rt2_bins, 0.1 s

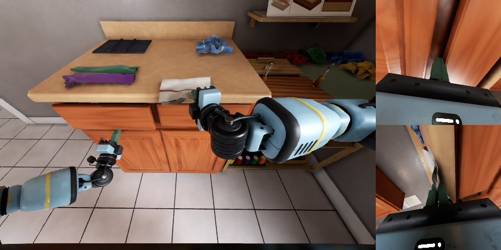R 586 -23 912, 95 27 -18, -18 -1 -98, 4. L 609 334 689, 99 -1 14, -14 1 99, 0. Base. Head 0 49. Camera 238 1 1156, 66 0 -75, 0 -100 0

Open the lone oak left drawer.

0 128 128 128 128 128 128 241 122 128 128 128 128 128 255 128 128 128 128 128
